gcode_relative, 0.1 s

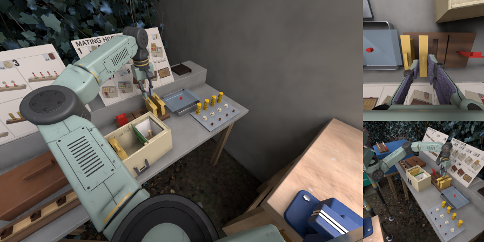R 818 -4 158, 0 0 -100, -34 94 0, 22. Base. Camera 233 -21 547, 66 -18 -73, -26 -96 0

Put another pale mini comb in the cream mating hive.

G91 G1 X0.1 Y0.2 Z-9.4
